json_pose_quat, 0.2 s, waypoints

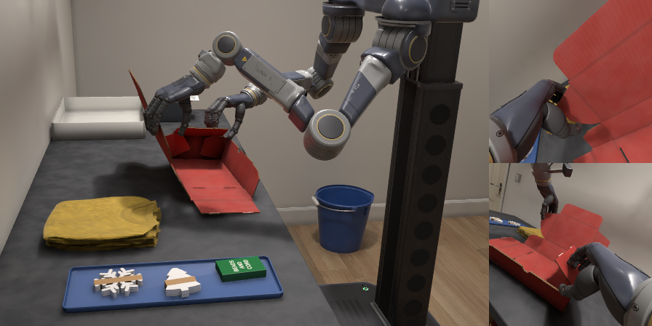R 460 -66 880, 38 49 -79, 78 29 55, 44, tips 16 16 125, 21 76 125, 4 75 125, -12 76 122, -28 78 109. L 627 185 959, 15 1 -99, -98 -13 -15, 52, tips 15 -13 125, 21 -81 126, 4 -80 125, -13 -81 121, -28 -82 110. Base. Camera 690 1540 1355, -17 -93 -33, -98 17 3
{"right": {"position": [0.460, -0.066, 0.880], "rotation": [0.033, 0.502, 0.801, 0.324], "gripper": 0.044, "thumb": [0.016, 0.016, 0.125], "index": [0.021, 0.076, 0.125], "middle": [0.004, 0.075, 0.125], "ring": [-0.012, 0.076, 0.122], "little": [-0.028, 0.078, 0.109]}, "left": {"position": [0.627, 0.185, 0.959], "rotation": [0.054, -0.749, 0.658, -0.050], "gripper": 0.052, "thumb": [0.015, -0.013, 0.125], "index": [0.021, -0.081, 0.126], "middle": [0.004, -0.080, 0.125], "ring": [-0.013, -0.081, 0.121], "little": [-0.028, -0.082, 0.110]}, "base": [0.000, 0.000, 0.000]}

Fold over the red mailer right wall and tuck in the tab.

{"right": {"position": [0.462, -0.068, 0.873], "rotation": [0.035, 0.503, 0.803, 0.318], "gripper": 0.053, "thumb": [0.009, 0.007, 0.125], "index": [0.021, 0.075, 0.125], "ring": [-0.012, 0.077, 0.122], "little": [-0.028, 0.079, 0.109]}, "left": {"position": [0.593, 0.181, 0.968], "rotation": [0.032, -0.749, 0.661, -0.029], "index": [0.021, -0.080, 0.126], "little": [-0.028, -0.083, 0.110]}, "base": [0.000, 0.001, 0.001]}
